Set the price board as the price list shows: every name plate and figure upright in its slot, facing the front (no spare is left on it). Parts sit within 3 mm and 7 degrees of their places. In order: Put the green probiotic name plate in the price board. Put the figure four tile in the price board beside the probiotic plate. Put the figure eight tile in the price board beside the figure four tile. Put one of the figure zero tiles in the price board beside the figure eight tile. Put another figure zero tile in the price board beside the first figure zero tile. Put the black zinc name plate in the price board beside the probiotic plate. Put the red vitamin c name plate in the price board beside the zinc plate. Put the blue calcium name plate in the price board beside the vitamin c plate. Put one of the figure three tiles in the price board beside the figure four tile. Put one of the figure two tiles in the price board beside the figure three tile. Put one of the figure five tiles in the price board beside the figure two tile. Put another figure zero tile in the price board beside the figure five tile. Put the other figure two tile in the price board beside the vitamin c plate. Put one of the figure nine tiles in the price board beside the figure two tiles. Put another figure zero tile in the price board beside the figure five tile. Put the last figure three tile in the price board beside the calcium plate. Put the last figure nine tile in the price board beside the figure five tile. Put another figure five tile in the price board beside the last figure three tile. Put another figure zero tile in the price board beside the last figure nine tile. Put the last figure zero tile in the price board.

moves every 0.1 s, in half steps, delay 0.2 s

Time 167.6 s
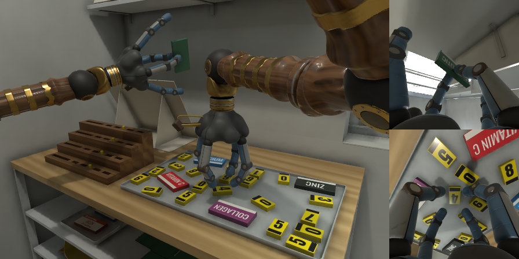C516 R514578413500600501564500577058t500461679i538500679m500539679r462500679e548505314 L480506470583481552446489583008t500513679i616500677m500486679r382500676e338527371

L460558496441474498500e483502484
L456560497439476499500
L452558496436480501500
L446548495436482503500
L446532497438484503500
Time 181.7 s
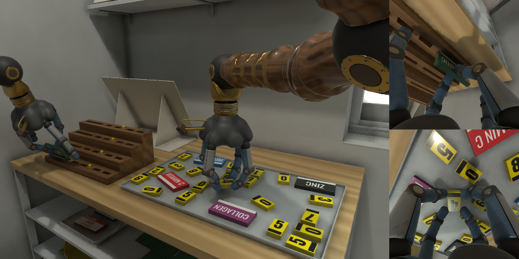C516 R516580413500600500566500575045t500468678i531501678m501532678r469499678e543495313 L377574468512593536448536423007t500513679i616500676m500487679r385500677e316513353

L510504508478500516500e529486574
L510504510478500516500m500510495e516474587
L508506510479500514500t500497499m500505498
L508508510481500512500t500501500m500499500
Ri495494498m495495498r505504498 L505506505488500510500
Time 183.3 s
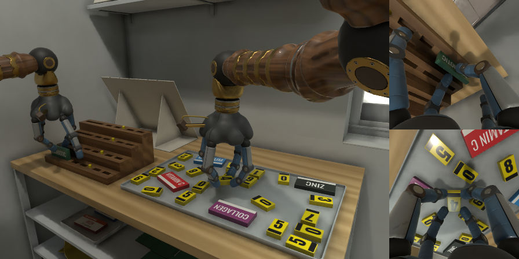C516 R515577414496600505566499576045t500468678i531500678m500532678r469499678e544495309 L381572471496599511443507418018t500518679i616500676m500481679r385500677e323506378

R476466517555456518500 L603458475466480466500i517500488r484500489
R475472519554448507500 L608464474464476470500i513500491m500501499r486500489e548484545
R473478519554446497500 L612468475463474474500i507500495r490500492e552480546
R475484519552446488500 L614472475463472482500i504500497e558480545
R478486518549446482500 L616476474462470488500r497500498e566482545
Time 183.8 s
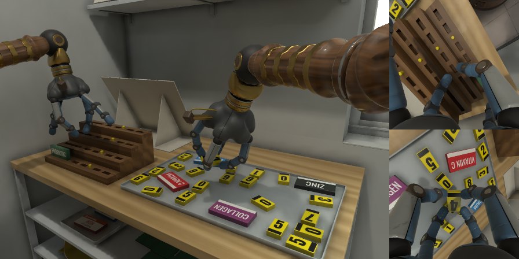C516 R507566421469584545533465588045t500468678i531500678m500532678r469499678e548494286 L409558464525596484461495408020t500520679i644500660m500480679r358500661e335501390

R478486516546446475500 L616480472462468496500e570478546
R481488514546446469500 L617480470462468504500e576472545
R481488514546448467500 L617482470463468511500r499500499e585466545
R481490514544450464500 L617484470464466517500e591462544
R481492514541450460500 L615488469464466525500e599454544
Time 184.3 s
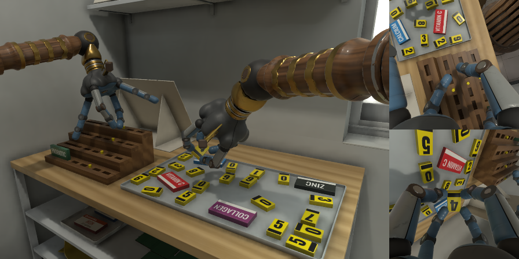C516 R501562427458568560479429567045t500468678i531500678m500532678r469499678e556487287 L442551457536585461488462408020t500520679i646500658m500480679r356500659e355495402

R481492514540452457500 L611490468467466532500
R481492514537454459500 L607490470470468535500
R481490512535458460500 L596494469476470538500
R481490512530464464500 L586498469480474535500
R481490514522474472500 L567500471489484522500
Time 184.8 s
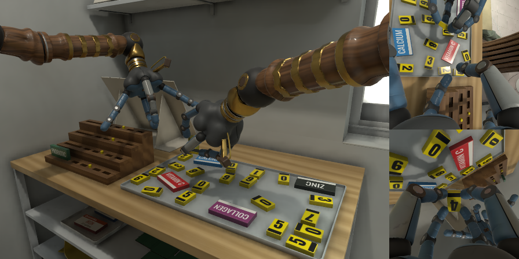C516 R496560431454562564430430517045t500468678i531500678m500532678r469499678e564476296 L472548449527578444529438427020t500520679i646500658m500480679r355500659e385480412

R479492514512484482500 L548500476498494510500
R484494509506494493500 L523498487
L503498495
hold
hold
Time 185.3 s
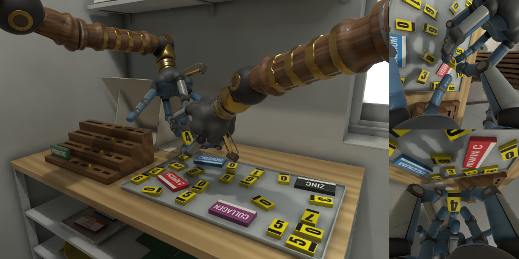C516 R493558435454560565418443494045t500468678i531500678m500532678r469499678e564475301 L486549443521578441546439436020t500520679i646500658m500480679r355500659e399474412

hold
L499500496
L502508490502496498500
L505518485502494498500
L504522482502496498500
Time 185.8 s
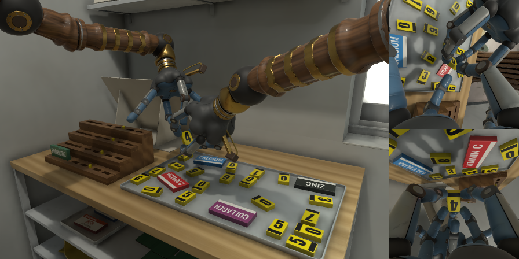C516 R493558435454560565418443495045t500468678i531500678m500532678r469499678e564475301 L487549443522578441546439435020t500520679i646500658m500480679r355500659e398475411

L505518485
L503514488
L502510492t500497500m500502500r499500499
L501504494t500495500m500504500
Ri496496499m496496499r504504499 L499500496t500495500m500504500
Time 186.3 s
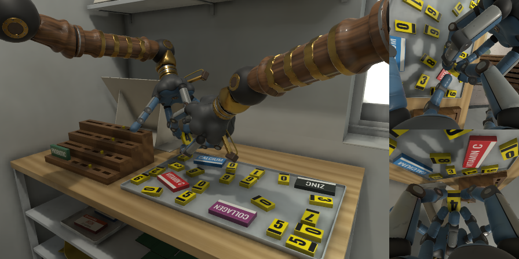C516 R493558435454560565418443495045t500468678i531500678m500532678r469499678e564475301 L489555440524579443547439436020t500520679i646500658m500480679r355500659e398478409

R496496499t500501500i499499500m499499500r501501500 Lt500495500m500505500r498500498
R496494499t500499500i501500500m500501500r499500500 L495496497t500497500m500505500
Rt500499500 Lt500501500m500505500
Rt500498500i502499500m499502500r498501500 L497498497t500497498m500503498
Rt500498500m499502500r498501500 Lt500493496i497500503m500506495r500500499
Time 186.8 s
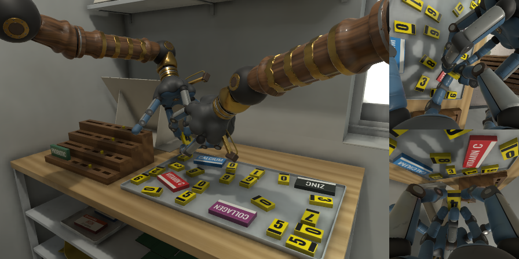C516 R493558435454560565418443495046t500467678i532501678m501532678r468499678e564475301 L489555440524579443547439436010t500514679i646500658m500485679r357500660e398478409

R499496496m499502500 Lt500491496i493500506m500507495r505500504
R505492487t500498500i503500500m499503500r497500500 L494500501t500493496i493500506m500508495r508500506
R511486476 L489502506t500495497i492500506r507500505
R511482476t500498500i504500500r496500500 L470496516504500501500i492500506r504500503
R508484481t500498500m500502500 L452488523508500502500i492500506r501500501e458506514
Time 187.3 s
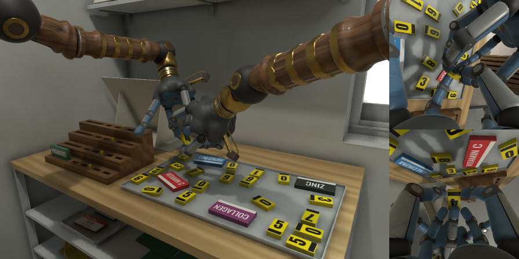C516 R494557434454560565418443495052t500464678i534500678m500535678r466499678e565474300 L489556440524579443547439436008t500512678i640500663m500485678r365500666e398478409

R505488487498498498500 L445488517515498499500i492500505e434528504
R506490491497498497500i502499501m500502501r498501501 L445490509521498498500i492500505e424544490
R506490491495500497500 L447492501525498499500
R506492489495500497500i501500500 L449492501524498501500i493500504r501500500
R505498497490500492500 L441494500529502500500
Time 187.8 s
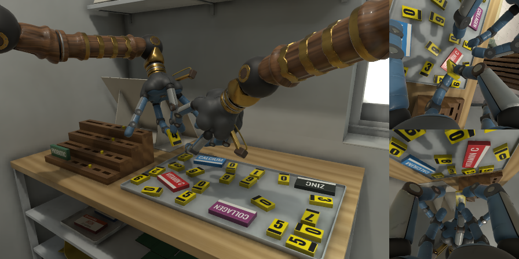C516 R497554429454562564417444495058t500461678i538500679m500538679r461500679e568469296 L477554445524586455548449429008t500513678i627500672m500486678r370500671e378488407

R501512513481500486500 L426494503535506499500
R497522524472498480500 L414496502539508500500i497500501r505500503e416548451
R494526529467498474500e487492599 L407496503539512500500i497500501r507500504e419544446
R491528533465500474500e469512600 L407498503537516500500e427542439
R491532533465502474500e453528596 L412500502535518501500i496500501e443544431
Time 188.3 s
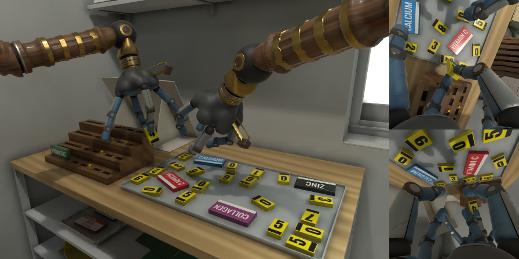C516 R499557432463577551411455503058t500461678i539500679m500539679r461500679e567467310 L458553447524596484545474414008t500513678i620500675m500486678r374500672e356502393

R493532531465500472500e442532598 L414502500534522503500r503500501e472550412
R492532529465500472500e434532600 L416504501533526507500e498554393
R491534525467500474500e435514605 L414506502531530509500e516550389
R491534523468500477500e439496606 L411508504529534510500r503500501e526542389
R492532521472500478500e436496597 L411510504528536512500e531532394
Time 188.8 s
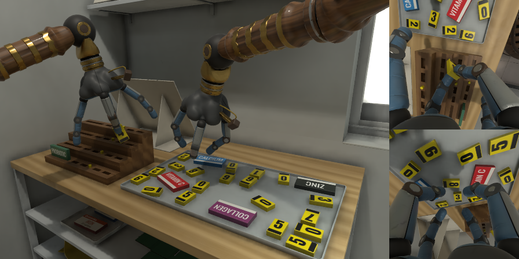C516 R498567439483596522403480514058t500461678i539500679m500539679r461500679e553474335 L434553449523597511525505403008t500513678i615500677m500486678r381500676e349517365

R492528517479500481500e441498577 L414512502528540514500e530522406
R494526511484500486500 L416514502525542516500e538516418
R496520507490500492500 L419516505523544517500
R497516503495500495500 L423520506520548521500
R500512502 L427528509518548520500
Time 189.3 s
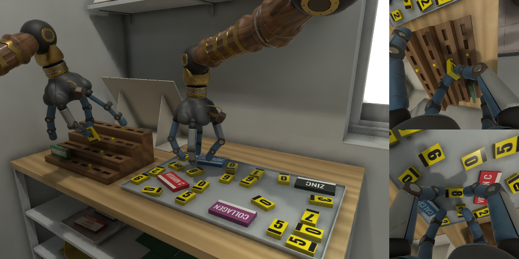C516 R497576444499600501401498516058t500461678i539500679m500539679r461500679e539473353 L411555451522594527487531406008t500513678i615500677m500486678r383500676e361524338

L430546514515544517500
L443560519511534515500
L473560519506518509500
L499550514
L505528505
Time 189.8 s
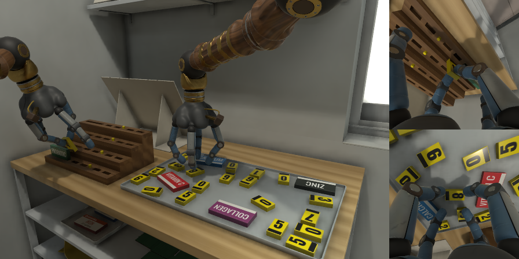C516 R497578444500600500401500516058t500461678i539500679m500539679r461500679e538473354 L394564455520592533450538422008t500513678i615500677m500486678r383500676e367524331

hold
R498498498
L498498498
hold
hold
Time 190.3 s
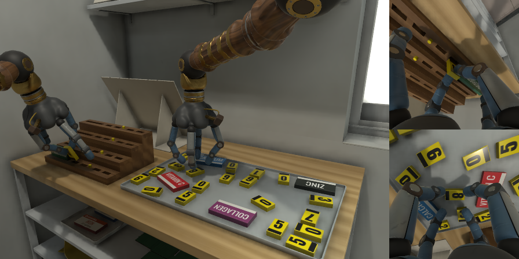C516 R497578444500600500401500516058t500461678i539500679m500539679r461500679e538473354 L394571457519593533448538424008t500513678i615500677m500486678r383500676e366524332

hold
R498498500
hold
hold
R497510495 L498506500496500499500
R497522495502500500500 L498514500494500499500
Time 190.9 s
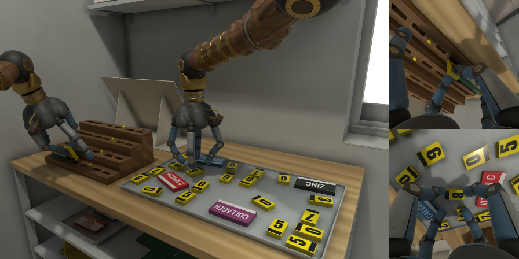C516 R497578444500600500401500516058t500461678i539500679m500539679r461500679e538473355 L394571457519593533448538424008t500513678i615500677m500486678r383500676e366524332

R497528495 L496512499
R500526498 L496504499
R498522498 L496500499502500500500
R498516498t500502501i498500501m500497500r504500500 L498500500505498505500
R498508498t500507501i492500501m500491500r509500500 L505502495509494514500
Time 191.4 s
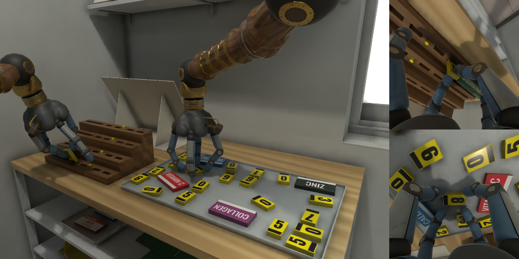C516 R496585444500600500401500516058t500461678i539500679m500539679r461500679e535476354 L393574457519593531448536423008t500513678i615500677m500486678r383500676e364524333

R500502498t500506500i495500500m500495500r505500500 L512502490514490519500
Rt500504499i493500498m500493498r507500498 L511500488511492515500
Rt500506497i490500496m500490496r510499496 L506500491
L500500498497500503500
Ri493501497 L502500502491500504500
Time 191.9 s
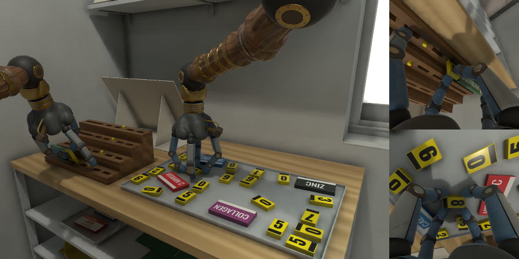C516 R497586444500600500401500516045t500467678i532500678m500532678r468501678e535477354 L395574456507592539448537423008t500513678i616500677m500486678r383500676e370524327

Rm502494497 L503500507484500507500
Ri495503498m503495498r506497498 L504502509479502512500
R498494498 L506504511474502515500e424484619
R498486498 L507506514474500515500t500496498m499506497r501500500e443474623
R498472498m504494498r506496497 L511506515476500515500t500499499m500502499e461470614
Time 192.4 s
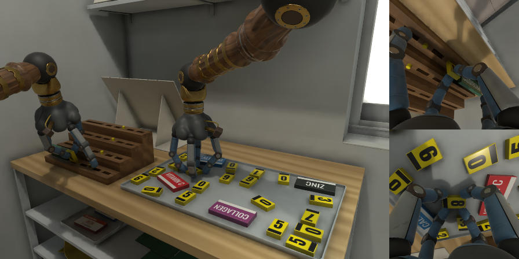C516 R496586444500600500401500516043t500468678i531499678m498530678r470502678e535477354 L396575457500596527445522419008t500513678i616500677m500486678r383500676e359523340

R498466498 L508508510481500512500t500501500m500499500r499500500
R500476498 L503504503489500506500t500501500m500499500r499500500
Lt500501500m500498501
Ri494504497r506495497 Lm500497501
Lt500501500i502500499r498500499
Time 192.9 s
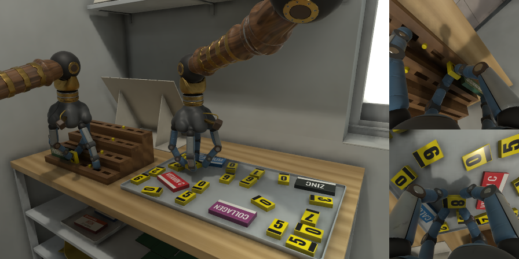C516 R496580444500600501401500516043t500468678i531499678m499530678r470501678e537475353 L397576460489599511445503417010t500515679i616500677m500486678r383500676e350518363

Lt500500499
Lt500500499m501497501
R498496498t500505498i494505498m505494497r506494498 L500494498m501496501
R499486496502508500500 L505470497
R499476494503518503500 L513444497498498498500t500503500m501493501
R498472491505534507500e517504479 L539436492497478485500i512500494m500497501r489500494
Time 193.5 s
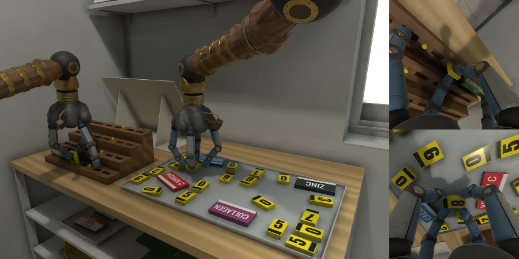C516 R496580444500600501401500517043t500468678i531499678m499530678r470501678e538475353 L397575460489599511444503417013t500516678i617500676m500484678r381500676e350518363

R496472489508548510500e520514465 L568442488496458471500t500503501i516500491r481500489
R499472485512558513500e519528447 L585452485491448467500i521500488r481500488
R499472484513562517500e514538435 L591458485486446468500i517500489r485500489
R499474485513562523500e509544428 L597464486480448471500i512500491r490500492
R497476485513562525500e501550420 L601468485472450476500
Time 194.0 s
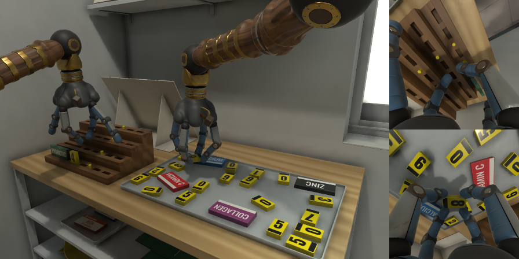C516 R496573442493599510417489555043t500468678i531499678m499530678r470501678e544481340 L414560457507600506475507404020t500519679i637500665m501480679r363500665e354516369

R497478483514560530500e492556414 L605472486467452481500i503500497r496500497
R496480483515558534500 L608474484465456484500i503500497
R496482481516554538500 L610476483461462492500
R496480481516550540500 L612478483458468497500i504500496
R497480483518544543500e463550404 L614482483454472503500r499500499
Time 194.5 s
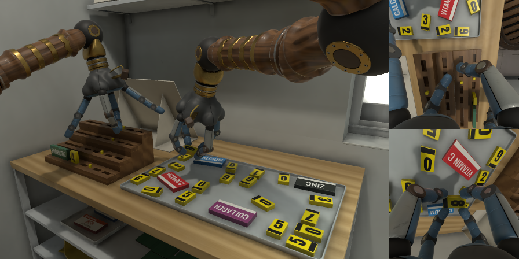C516 R495567439479594528461466585043t500468678i531499678m499530678r470501678e543493320 L440553453524596488516484403020t500519679i643500661m501480679r354500658e362510380

R495484485519540545500e486526413 L610486483454478506500i505500496
R497488487516528538500e490514432 L591492485461486508500i503500497
R496490489514518530500e480516451 L570494486470490508500i503500497
R494492491511512525500 L558496486474492507500i501500499
R492492490510510522500 L556498485476496507500
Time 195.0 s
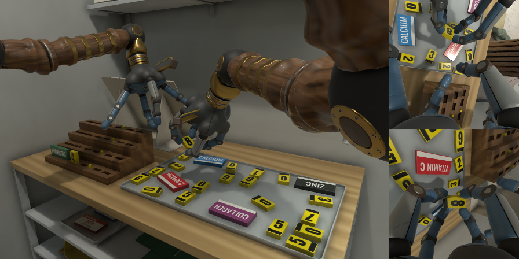C516 R494561436461574555516447583043t500468678i531499678m499530678r470501678e533506292 L471549448525585454540448425020t500519679i645500658m501480679r355500659e387490402

R493490492510508519500 L553500483483498504500
R493490494507506514500 L545500483491498502500
L525502487
R495496497502500502500 L505498495
R496498499
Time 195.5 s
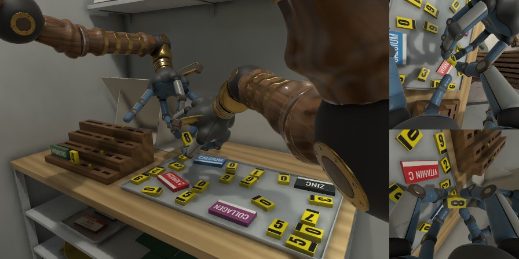C516 R493559434454561564533445577043t500468678i531499678m499530678r470501678e528509285 L486549443522577441546438436020t500519679i646500657m501480679r356500659e403477407

hold
L497498497500500500500
hold
L499504494
L503514488502498502500
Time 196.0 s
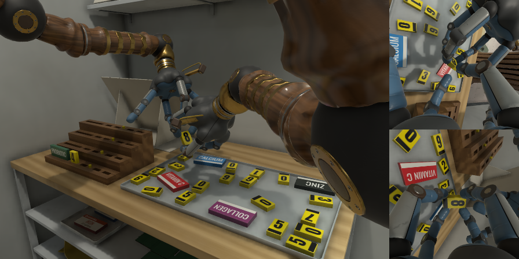C516 R493559435454561564533444576043t500468678i531499678m499530678r470501678e528509285 L486549443522578441546438436020t500519679i646500657m501480679r356500659e403477406

L506520483501498504500
L508520483500500502500
L505516487
L502510490t500499500
L500506492t500495500m499505500
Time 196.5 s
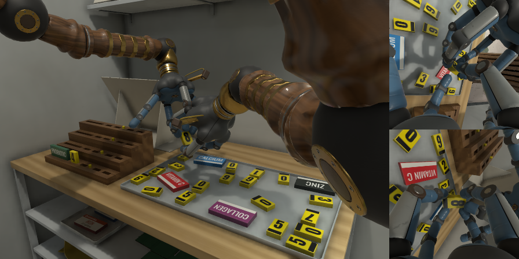C516 R493559434454561564533444576043t500468678i531499678m499530678r470501678e528509285 L488553441521578441547439436020t500519679i646500657m501480679r356500659e405477405

Ri494504498m504495498r506496497 L499502494t500495500
Rt500502499i497503499m503497499r503497499 Lt500495500m500506500
R498496498t500499500i501500500m500501500r500499500 L497496497t500499500m500506500
Rr499500500 Lm500506500
Rt500498500i502500500m500502500r498500500 L497496497t500497498m500503498
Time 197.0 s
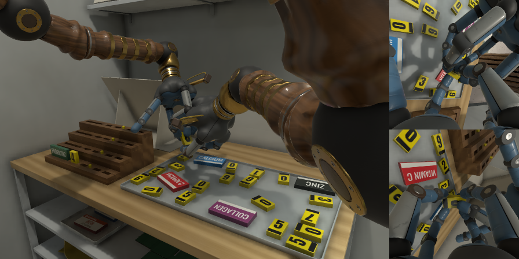C516 R493559435454561564533444576043t500468678i532499678m499530678r470501678e528509285 L489555439521578441547439436011t500515679i646500657m500484679r356500659e406477405

Rt500498500i503501500m501502500r498499500 Lt500493496i496500504m500506495r501500501
Rt500500499i500501500m501500500r500499500 Lt500491495i493500506m500508494r506500505
R502492492t500498500i503501500m501503500r497499500 L494500499t500492496i493500506r509500508
R508486479t500499500i500501500m500501500r499500500 L491502504i492500506r509500507
R514480472t500497500i503500500m500504500r496500500 L479498512502500498500t500494497i492500506r508500506
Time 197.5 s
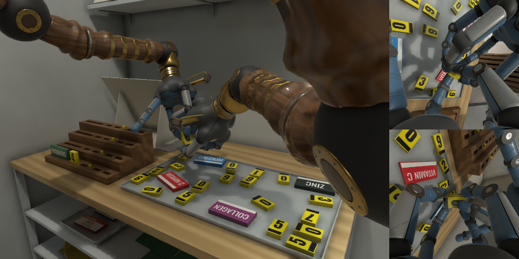C516 R493558434454561564533444576048t500465678i534499678m499533678r467501678e528509284 L489555439521578441547439436008t500514678i642500661m500486679r359500662e406477405

R516476471t500498500i503500500m500504500r496499500 L463490519505500497500i492500506m500509495r506500504
R516480475496502499500t500498501m501504501 L454488517509500494500i492500505r503500502
R515488479490504498500i502501501 L455492509516502491500i492500505e433554486
R517492479488504497500 L457494499519502488500i492500505e432558475
R519494477488504499500r499500500 L460494498519502486500i492500505e439554469
